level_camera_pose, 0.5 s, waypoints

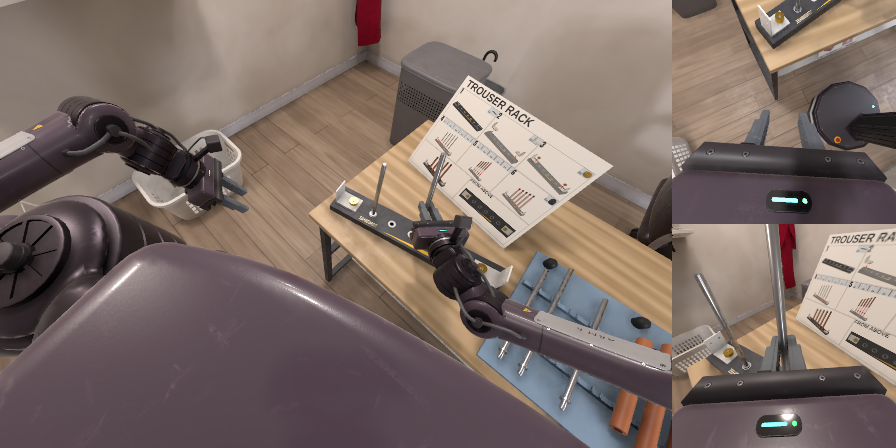R 225 535 356, -3 27 96, 100 0 3, 11. L -227 507 358, 48 87 12, 24 -1 -97, 41. Base. Head 31 60. Camera 697, 0 87 50, 100 0 0
R556634339497527596600500503011 L443627339548587512524499403041 B500500500 E500500

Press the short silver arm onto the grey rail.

R542635347502501600600500498000 L443627339548587511523500403041
